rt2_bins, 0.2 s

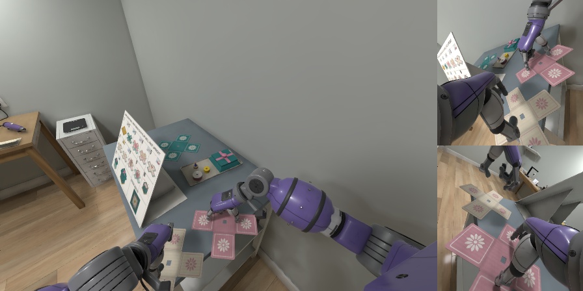R 435 -139 26, 1 1 -100, 41 91 2, 60, tips 16 -7 124, 15 93 127, 6 43 75, -10 40 66. L 368 49 79, 1 0 -100, -91 41 -1, 33, tips 15 -14 110, 15 -80 110, 6 -44 75, -10 -41 66. Base. Camera 159 -29 575, 75 -27 -60, -34 -94 0

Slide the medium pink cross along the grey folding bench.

0 124 118 130 132 127 120 95 128 128 129 128 133 127 128 128 128 128 128 128 128 128 128 128 128 128 166 128 128 128 128 128 128 128 128 128 128 128 128 128 128 128
